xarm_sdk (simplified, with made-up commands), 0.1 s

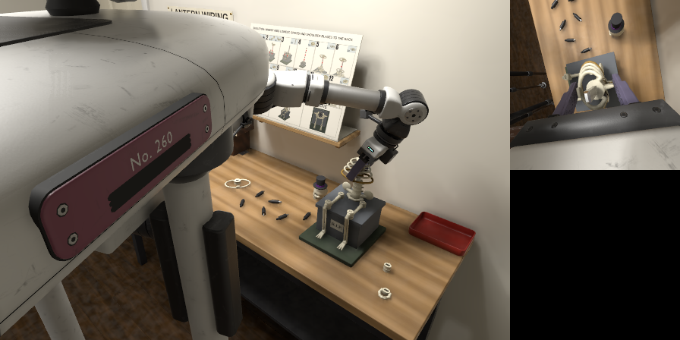R 725 -289 994, 9 43 -90, 92 -38 -9, 61. Base. Camera -151 -328 1482, 81 31 -50, 35 -94 -2
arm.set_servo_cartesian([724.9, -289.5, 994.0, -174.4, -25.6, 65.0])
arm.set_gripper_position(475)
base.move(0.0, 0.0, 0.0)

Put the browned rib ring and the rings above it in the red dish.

arm.set_servo_cartesian([724.8, -289.5, 1025.0, -174.5, -25.6, 65.1])
arm.set_gripper_position(410)
base.move(0.1, 0.2, 0.0)
